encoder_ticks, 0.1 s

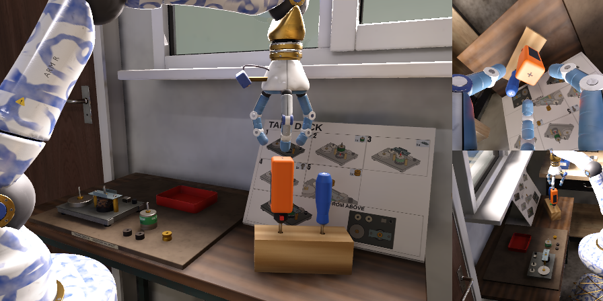R joints -1 23 -23 74 9 85 -69, 528 -121 263, -1 0 -100, 67 74 0, 66, tips 0 -41 147, 35 20 147, -35 20 147. Torso joints 373. Base. Camera 45 -561 377, 60 77 -20, 79 -62 -1
2032,2312,1786,2891,2148,3014,1268,66,0,-41,147,35,20,147,-35,20,147,373,0,0,2048

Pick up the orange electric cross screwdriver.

2033,2312,1786,2893,2148,3011,1267,66,0,-41,147,36,20,147,-36,21,147,373,0,0,2048
